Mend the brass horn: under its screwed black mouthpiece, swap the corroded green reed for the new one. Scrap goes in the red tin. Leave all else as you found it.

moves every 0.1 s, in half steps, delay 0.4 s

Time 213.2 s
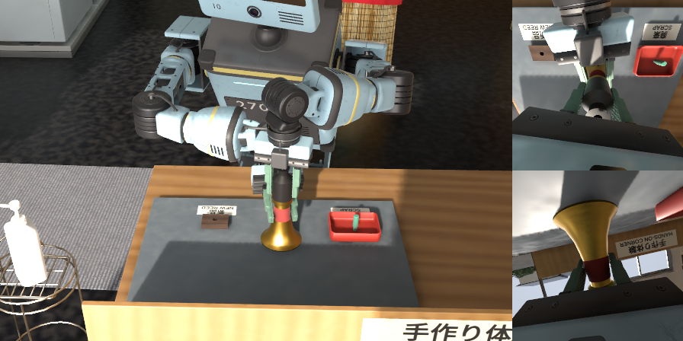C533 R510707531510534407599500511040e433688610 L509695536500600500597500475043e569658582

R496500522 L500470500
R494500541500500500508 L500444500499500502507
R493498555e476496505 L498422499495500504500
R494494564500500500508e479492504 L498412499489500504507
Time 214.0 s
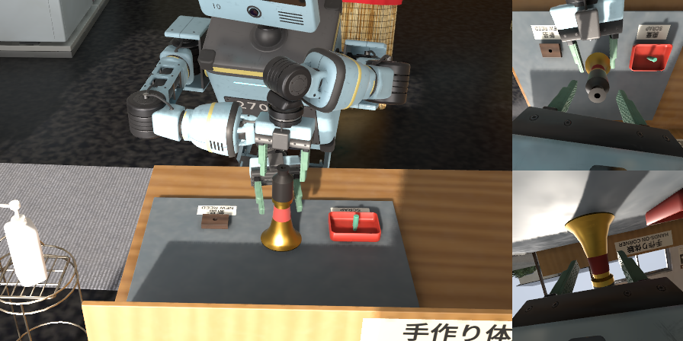C533 R509707540510534407599500511077e429688611 L509681536498600497597501475078e567653584

R498468536 L526476552481500508500
R497476523500502500500 L517492541488500506500
R498488509 L508502519
hold
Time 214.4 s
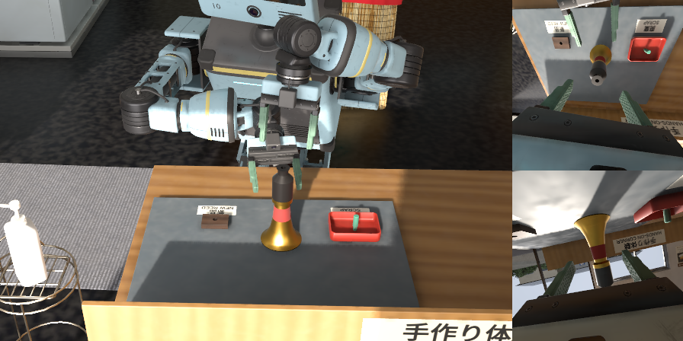C533 R508702554511534406599500511090e425686612 L512665541491598481597504474090e574645588

L500500500
R500500500
hold
hold
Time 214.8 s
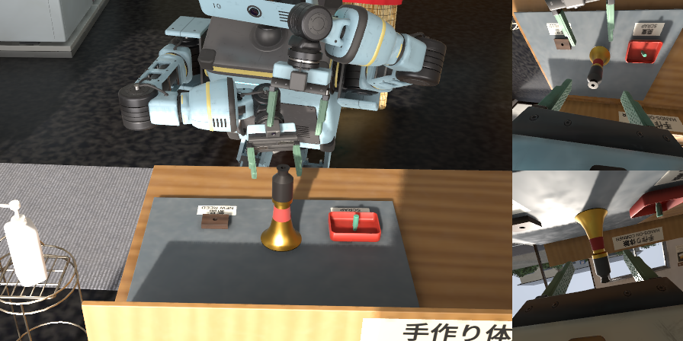C533 R507697558510534407599500511090e425684612 L515663548488595473596505474090e586644590

hold
hold
hold
hold
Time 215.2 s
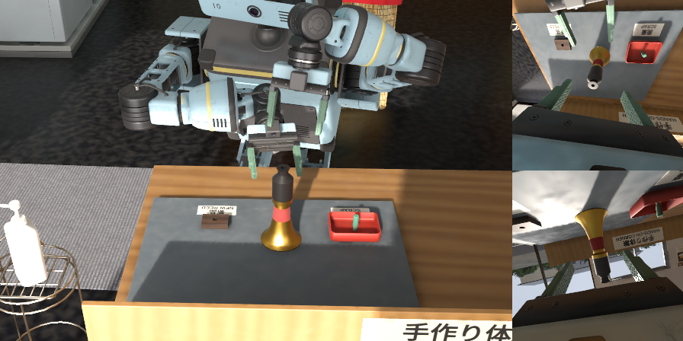C533 R507697558510534407599500510090e425684612 L515663548488596473596505474090e586644590

hold
hold
hold
hold
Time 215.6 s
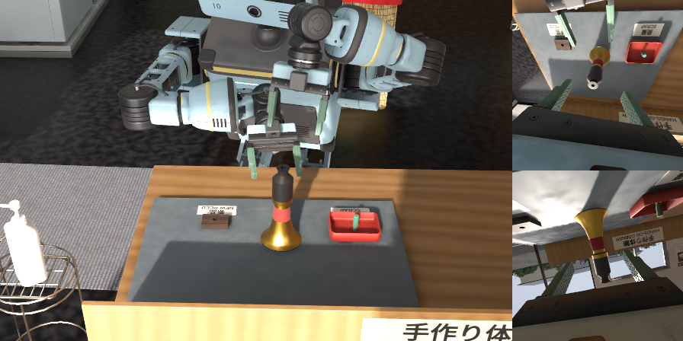C533 R507697558510534407599500510090e425684612 L515663548488596473596505474090e586644590

hold
hold
hold
hold
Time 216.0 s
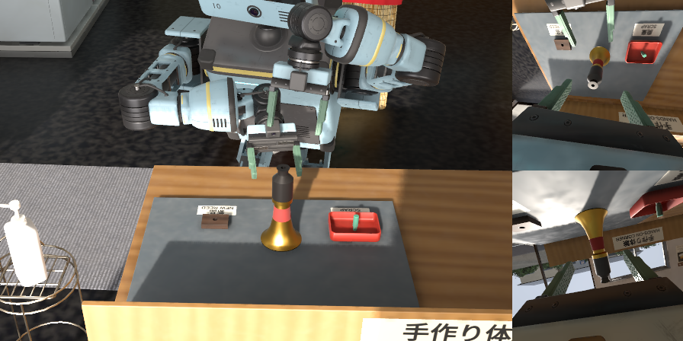C533 R507697558510534407599500510090e425684612 L515663548488596473596505474090e586644590

done
